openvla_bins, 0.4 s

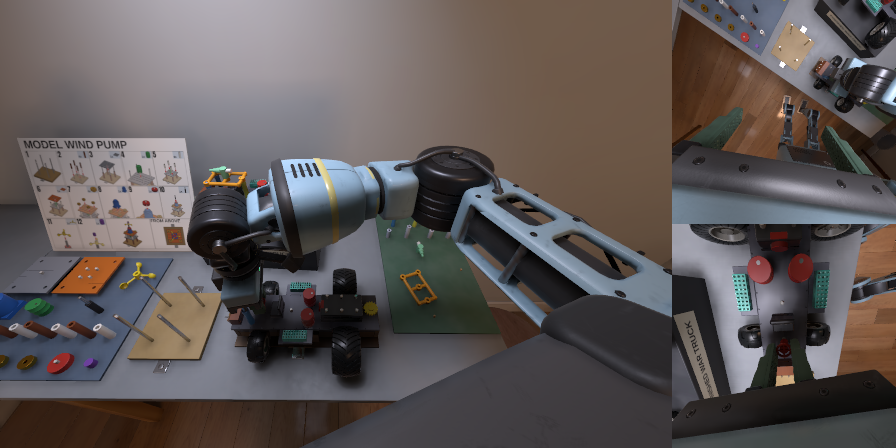R -145 146 451, 1 71 71, 18 69 -70, 19. L -298 -7 106, 0 71 71, 94 -24 24, 110. Base. Head -20 45. Camera 533, 0 -71 -71

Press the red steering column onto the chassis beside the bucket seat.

129 136 137 128 128 128 1 128 128 128 128 128 128 255 128 128 128 128 128
